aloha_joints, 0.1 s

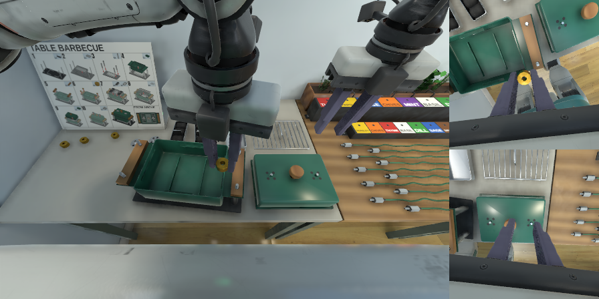R joints 125 55 -111 113 -69 90 61, 400 -249 1014, 0 0 -100, -11 -99 0, 36. L joints 103 14 -78 113 -72 99 88, 300 3 1025, -1 1 -100, -26 -97 0, 26. Torso joints 336. Base. Head 0 55. Camera 142 0 1294, 57 0 -82, 0 -100 0
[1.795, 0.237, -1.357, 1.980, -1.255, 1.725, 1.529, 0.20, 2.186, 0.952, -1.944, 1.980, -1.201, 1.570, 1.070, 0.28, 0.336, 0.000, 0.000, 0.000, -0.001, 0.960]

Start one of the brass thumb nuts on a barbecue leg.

[1.750, 0.177, -1.428, 1.985, -1.342, 1.671, 1.575, 0.00, 2.186, 0.954, -1.944, 1.982, -1.201, 1.569, 1.070, 0.28, 0.336, 0.000, 0.000, 0.000, -0.001, 0.960]
